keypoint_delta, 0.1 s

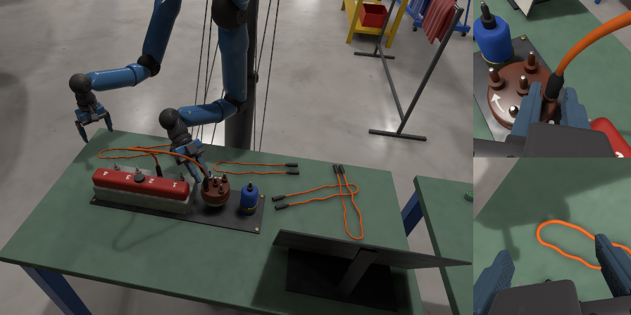R -529 829 976, 0 100 -1, 72 1 69, 94. L -87 781 709, 51 59 -63, -78 0 -63, 26. Base. Camera 930, 2 70 72, 100 -3 0

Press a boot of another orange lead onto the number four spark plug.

R500500500 L492487525497501497504501503 B500500500
